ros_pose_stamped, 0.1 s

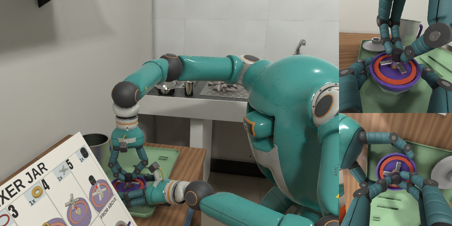R 576 49 75, 0 0 -100, 98 -22 0, 13, tips 0 -15 145, 12 17 146, -12 12 145. L 574 57 38, 61 -75 -26, -76 -65 7, 96, tips 0 58 146, 12 -56 147, -12 -54 147. Base. Camera 669 868 533, -24 -92 -32, -97 25 0
right_pose: {position: {x: 0.5765, y: 0.0486, z: 0.0748}, orientation: {x: 0.780, y: 0.626, z: 0.001, w: 0.001}}
right_gripper: {position: 0.0132}
right_thumb: {thumb_x: 0.0000, thumb_y: -0.0154, thumb_z: 0.1447}
right_index: {index_x: 0.0115, index_y: 0.0172, index_z: 0.1457}
right_middle: {middle_x: -0.0115, middle_y: 0.0124, middle_z: 0.1454}
left_pose: {position: {x: 0.5740, y: 0.0574, z: 0.0375}, orientation: {x: 0.728, y: -0.314, z: 0.541, w: 0.281}}
left_gripper: {position: 0.0955}
left_thumb: {thumb_x: 0.0000, thumb_y: 0.0577, thumb_z: 0.1458}
left_index: {index_x: 0.0115, index_y: -0.0558, index_z: 0.1469}
left_middle: {middle_x: -0.0115, middle_y: -0.0540, middle_z: 0.1467}
base: {forward: 0.0000, left: 0.0000, turn_left: 0.000}

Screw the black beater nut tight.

right_pose: {position: {x: 0.5776, y: 0.0504, z: 0.0746}, orientation: {x: 0.914, y: 0.406, z: 0.002, w: -0.001}}
right_gripper: {position: 0.0000}
right_thumb: {thumb_x: 0.0000, thumb_y: 0.0016, thumb_z: 0.1371}
right_index: {index_x: 0.0115, index_y: 0.0042, index_z: 0.1417}
right_middle: {middle_x: -0.0115, middle_y: 0.0024, middle_z: 0.1414}
left_pose: {position: {x: 0.5733, y: 0.0573, z: 0.0359}, orientation: {x: 0.729, y: -0.314, z: 0.539, w: 0.281}}
left_gripper: {position: 0.0806}
left_thumb: {thumb_x: 0.0000, thumb_y: 0.0319, thumb_z: 0.1460}
left_index: {index_x: 0.0115, index_y: -0.0337, index_z: 0.1469}
left_middle: {middle_x: -0.0115, middle_y: -0.0344, middle_z: 0.1463}
